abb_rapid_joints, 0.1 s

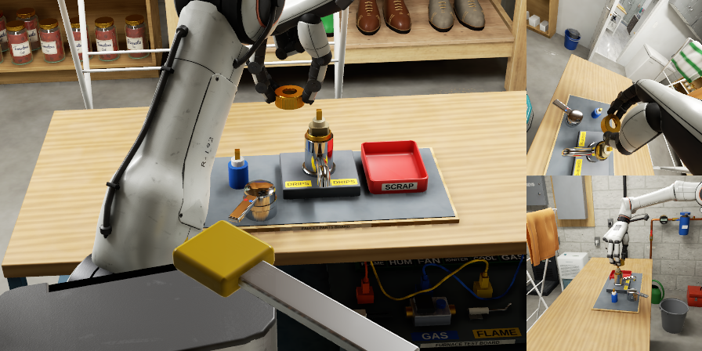R joints 43 34 70 5 101 -136, 586 -314 201, -1 0 -100, 57 82 0, 38, tips 20 36 176, 34 95 178, 9 96 178, -14 61 79, -32 59 72. Torso joints 503. Camera -642 7 858, 82 -18 -54, -24 -97 -3
MoveAbsJ [42.9,34.1,69.8,5.3,101.1,-135.8], vmax, fine, tool0;
g_MoveTo 38.3;
Set_thumb [20.1,36.0,176.0];
Set_index [34.3,95.0,178.0];
Set_middle [8.6,96.3,178.1];
Set_ring [-14.5,61.2,78.7];
Set_little [-31.5,59.4,71.7];
Set_torso [502.8];

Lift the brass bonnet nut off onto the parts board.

MoveAbsJ [41.9,26.1,85.6,15.8,83.3,-124.6], vmax, fine, tool0;
g_MoveTo 23.8;
Set_thumb [24.4,75.7,162.1];
Set_index [31.2,75.2,172.0];
Set_middle [8.0,76.4,170.2];
Set_ring [-15.1,61.8,79.0];
Set_little [-30.8,59.2,71.8];
